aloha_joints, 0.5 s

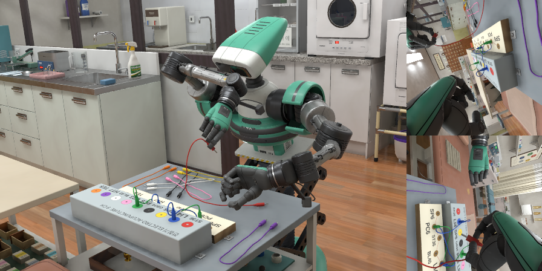R joints 142 -2 -100 87 74 -77 44, 552 135 235, 37 -41 -83, 78 62 4, 0, tips 20 36 106, 19 56 108, 7 45 62, -10 43 56, -22 42 51. L joints 97 48 -62 40 138 -79 -153, 738 343 176, 82 -38 -42, 42 91 0, 12, tips 17 -28 107, 17 -66 108, 6 -43 74, -10 -40 66, -22 -40 59. Torso joints 113. Base. Camera 1573 1043 676, -71 -64 -28, -66 75 -5
[1.695, 0.835, -1.080, 0.697, 2.409, -1.376, -2.666, 0.12, 0.017, -0.028, 0.107, 0.017, -0.066, 0.108, 0.006, -0.043, 0.074, -0.010, -0.040, 0.066, -0.022, -0.040, 0.059, 2.481, -0.031, -1.753, 1.519, 1.291, -1.344, 0.763, 0.00, 0.020, 0.036, 0.106, 0.019, 0.056, 0.108, 0.007, 0.045, 0.062, -0.010, 0.043, 0.056, -0.022, 0.042, 0.051, 0.113, 0.000, 0.000, 0.000]

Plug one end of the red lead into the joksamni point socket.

[1.694, 0.838, -1.080, 0.704, 2.411, -1.373, -2.664, 0.13, 0.017, -0.028, 0.107, 0.017, -0.066, 0.108, 0.006, -0.044, 0.073, -0.010, -0.040, 0.066, -0.021, -0.040, 0.059, 2.057, -0.111, -1.864, 1.424, 0.578, -1.518, 0.661, 0.00, 0.021, 0.048, 0.100, 0.021, 0.044, 0.100, 0.007, 0.045, 0.063, -0.010, 0.043, 0.056, -0.021, 0.041, 0.051, 0.113, 0.000, 0.000, 0.000]
